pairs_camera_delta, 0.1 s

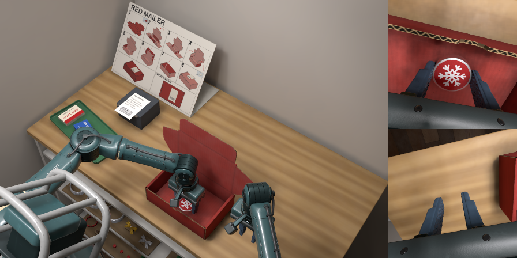R 156 301 1343, -2 65 76, -80 -46 38, 29. L -24 247 1545, -1 64 77, -79 -47 39, 56. Base. Camera 2141, 1 -64 -76

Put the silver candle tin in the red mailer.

R: position x=+0 y=+0 z=+0 | L: grip=+15 | base forward=+0 left=+0 turn_left=+0.0
